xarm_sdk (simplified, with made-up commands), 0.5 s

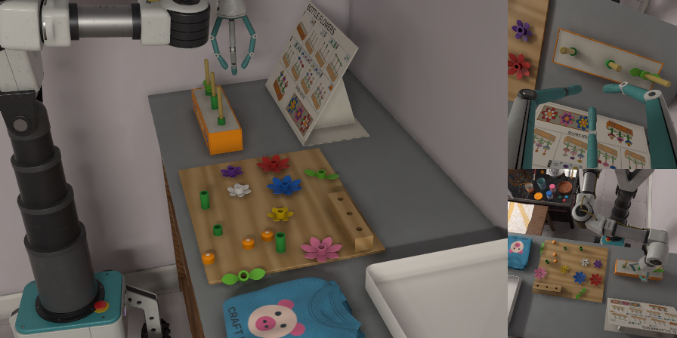R 533 170 996, -2 1 -100, 12 99 1, 41, tips 0 -27 199, 24 14 199, -23 14 199. Base. Camera 401 -1555 1709, 8 85 -52, 99 -13 -5
arm.set_servo_cartesian([532.7, 169.7, 995.6, 179.6, -0.9, 173.3])
arm.set_gripper_position(201)
arm.move_thumb(0.0, -27.1, 199.2)
arm.move_index(23.6, 13.7, 199.2)
arm.move_middle(-23.3, 13.5, 199.5)
base.move(0.0, 0.0, 0.0)

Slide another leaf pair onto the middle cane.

arm.set_servo_cartesian([598.9, 53.1, 948.1, 179.6, -0.5, 187.3])
arm.move_thumb(0.0, -27.1, 199.1)
arm.move_index(23.7, 13.6, 199.2)
arm.move_middle(-23.3, 13.8, 199.4)
base.move(0.0, -0.1, 0.0)
